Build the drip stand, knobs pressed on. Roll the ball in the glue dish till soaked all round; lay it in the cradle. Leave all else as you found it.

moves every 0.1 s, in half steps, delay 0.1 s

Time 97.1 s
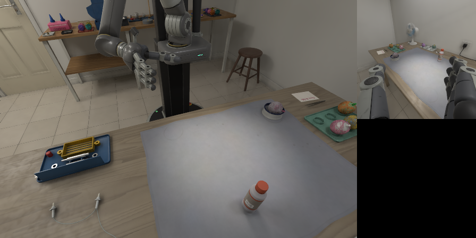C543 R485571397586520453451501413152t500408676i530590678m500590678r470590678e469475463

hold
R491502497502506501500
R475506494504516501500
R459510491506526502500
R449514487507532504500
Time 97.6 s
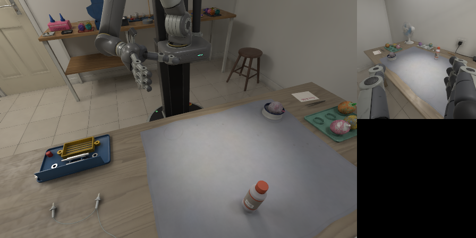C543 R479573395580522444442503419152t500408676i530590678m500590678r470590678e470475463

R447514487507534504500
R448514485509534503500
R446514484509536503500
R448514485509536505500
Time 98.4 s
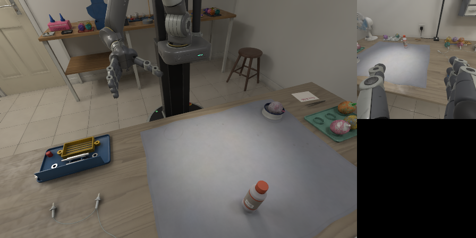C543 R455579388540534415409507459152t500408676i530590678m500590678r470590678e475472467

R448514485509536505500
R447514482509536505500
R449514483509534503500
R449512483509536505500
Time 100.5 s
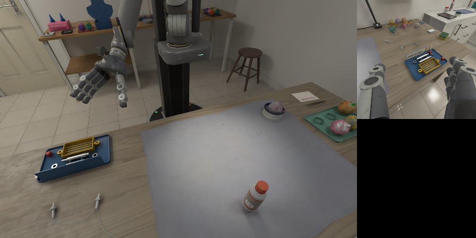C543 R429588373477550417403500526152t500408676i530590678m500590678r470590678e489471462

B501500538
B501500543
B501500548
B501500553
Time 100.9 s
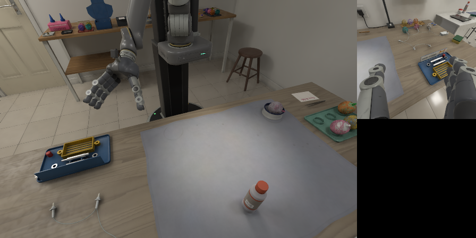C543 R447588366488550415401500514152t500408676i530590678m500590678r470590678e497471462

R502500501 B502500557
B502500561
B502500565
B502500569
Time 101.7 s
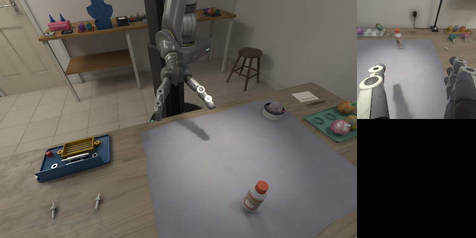C543 R512588358522550417403500474152t500408676i530590678m500590678r470590678e520471466

B503500582
B503500583
B502500583
B502500584
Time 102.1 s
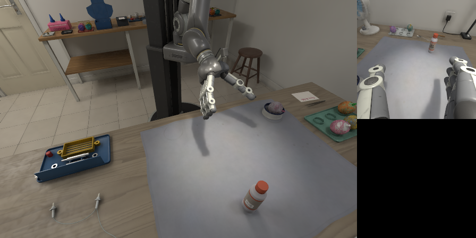C543 R551588366543551425413500451152t500408676i530590678m500590678r470590678e532471472

B503500585
B503500584
B502500584
B502500583
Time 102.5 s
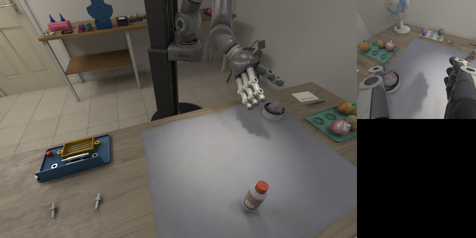C543 R589588384560551438428500430152t500408676i530590678m500590678r470590678e543471482

B502500581
B503500579
B503500576
B502500573
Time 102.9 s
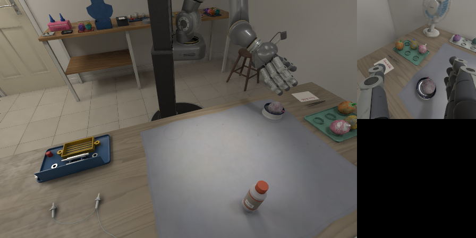C543 R619588410574550455448500415152t500408676i530590678m500590678r470590678e550471494

B502500570
B502500567
B502500563
B502500559
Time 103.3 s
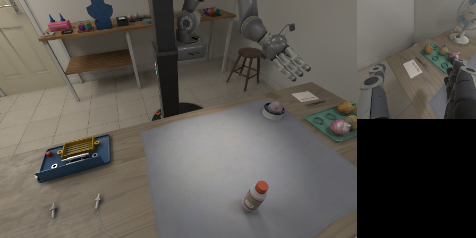C543 R639588438582550472467500406152t500408676i530590678m500590678r470590678e554471505

B502500555
R499500497 B502500550
B501500545
B501500540
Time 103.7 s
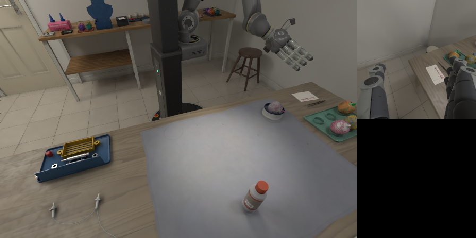C543 R650588462585550485483500401152t500408676i530590678m500590678r470590678e555471514

B501500534
B501500528
B501500523
B501500518
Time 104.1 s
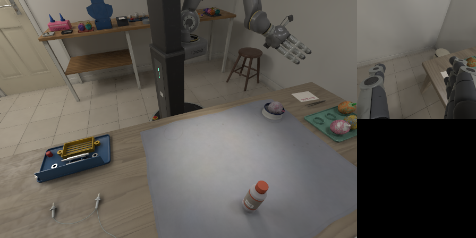C543 R655588477586550494493500400152t500408676i530590678m500590678r470590678e556471519

R499500497 B500500512
B500500506
B498500499
B491500490
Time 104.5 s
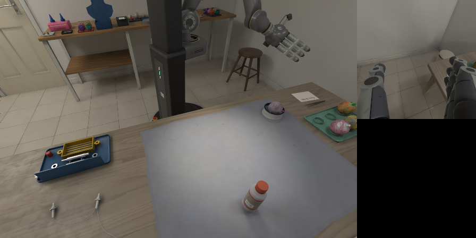C543 R656588481586550497496500400152t500408676i530590678m500590678r470590678e555471520

B482500479
B474501468
R499498497 B466502458
B458502451
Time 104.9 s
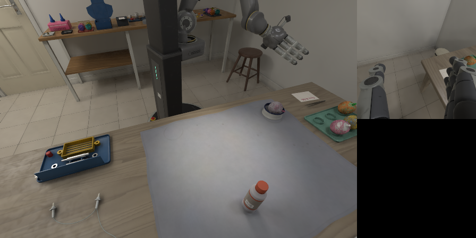C543 R646588466586551490489500401152t500408676i530590678m500590678r470590678e546471509

R497498497 B451503445
B445503438
B440504433
R498498499 B437504428
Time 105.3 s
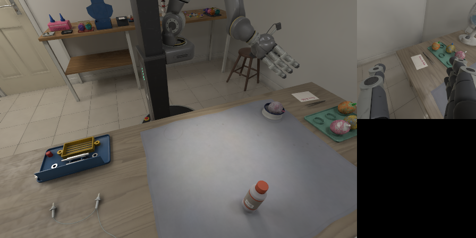C543 R615588430583551475472500404152t500408676i530590678m500590678r470590678e524471490

B434505424
B432505423
B431505423
B432505424
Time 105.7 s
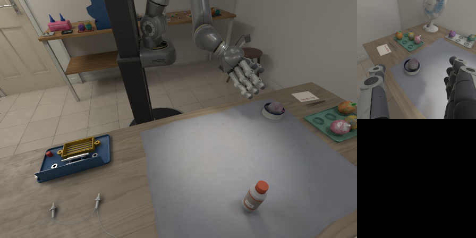C543 R565588393575551457450500414152t500408676i530590678m500590678r470590678e490471472

B434505425
B436505428
B440504433
B445504440
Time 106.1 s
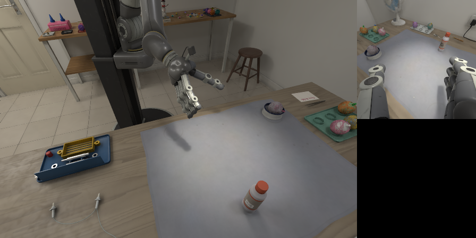C543 R509588368563550441431500427152t500408676i530590678m500590678r470590678e455471463

B451503446
B458503453
B466502461
R504502501 B474502471
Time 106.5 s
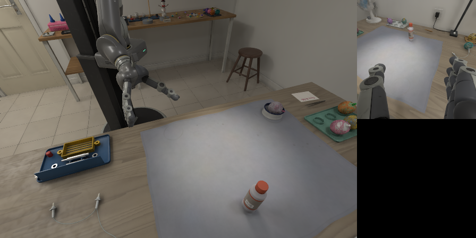C543 R466588360552550431420500440152t500408676i530590678m500590678r470590678e431471462

B482501481
B490501490
R504500501
hold
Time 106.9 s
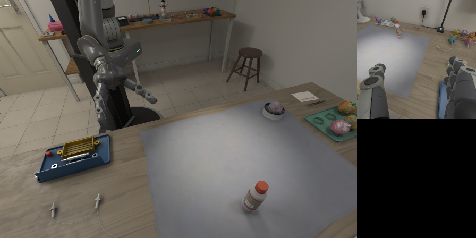C543 R453588359549550429417500444152t500408676i530590678m500590678r470590678e425471462

hold
hold
hold
hold
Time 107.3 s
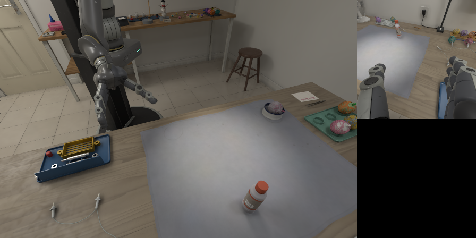C543 R454588359549550429417500444152t500408676i530590678m500590678r470590678e425471462

hold
hold
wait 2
Ri500506497r500506497
Ri500517492r500517492
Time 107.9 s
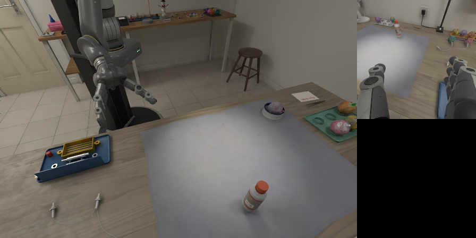C543 R453588359548550428417500444152t500408676i530590678m500590678r470590678e425471462

Ri500524487r500524487
Ri500527483r500527483
Ri500519486r500519486
Ri500511491r500511491
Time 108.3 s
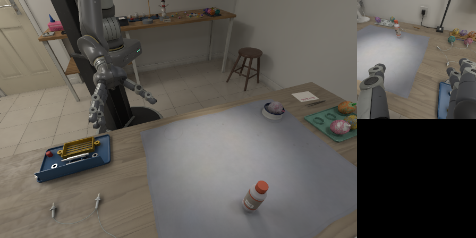C543 R453588359548550428417500444152t500407676i530617663m500590678r470617663e425471462

Ri500504496r500504496
Ri500504496r500504496
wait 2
R501498498
R500496494501498498500
R501494490501496496500e506504494
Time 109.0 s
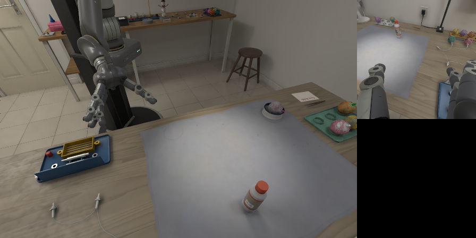C543 R454588358549550429417500444152t500407676i530621660m500590678r470621660e425471462

R500494487501496496500e511506493
R502494488503496497500e509506492
R501494485504496495500e507506492
R501492484504494495500e510508489
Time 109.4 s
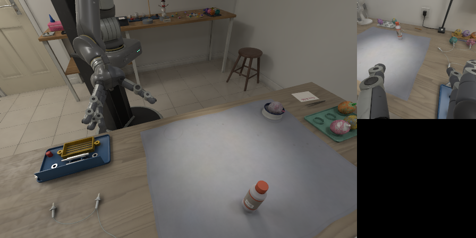C543 R454587356552550431419504441152t500407676i530621660m500590678r470621660e427472460

R497492484506492496500e512508489
R497492484509492497500e513508487
R494496485511492497500e513510487
R492498487513492500500e515510486
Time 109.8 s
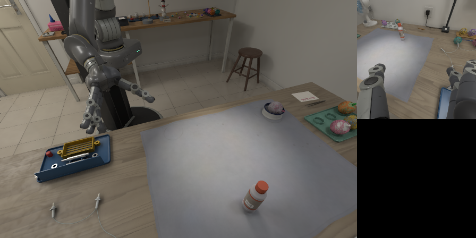C543 R453585352558552437423510437152t500407676i530621660m500590678r470621660e430474458

R487500489515492501500e517512487
R482500492516494501500e517512487
R476502496520494504500e517512487
R472502497521494507500e517512487
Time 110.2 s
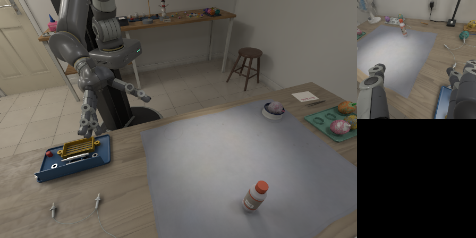C543 R450585351560560447426517435152t500407676i530621660m500590678r470621660e433477455

R465506499522496511500e519514487
R459506503523500514500e518514489
R454506506525502514500e518514489
R448504506526504517500e519516487
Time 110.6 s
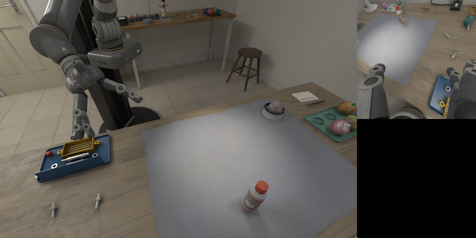C543 R442587351556573460425522437152t500407676i530621660m500590678r470621660e437480452

R443502506527506520500e518516489
R440498510527508521500e518516489
R437496511524510523500
R438492509522510524500
